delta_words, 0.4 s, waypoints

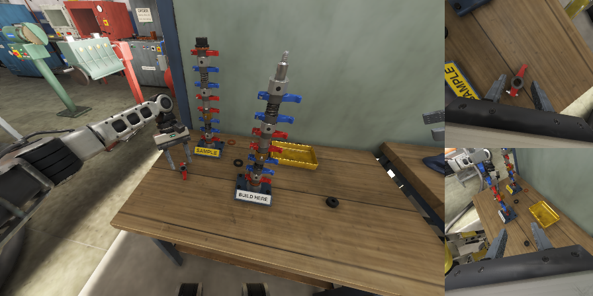R 372 139 216, -63 64 44, 57 -1 82, 51. L -150 398 367, 22 90 -37, -85 0 -52, 52. Base. Head 0 42. Camera 445, 0 66 75, 100 0 0

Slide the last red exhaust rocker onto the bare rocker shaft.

R right 0 tipaway 0 L down 30 away 1 B500500500 E500499
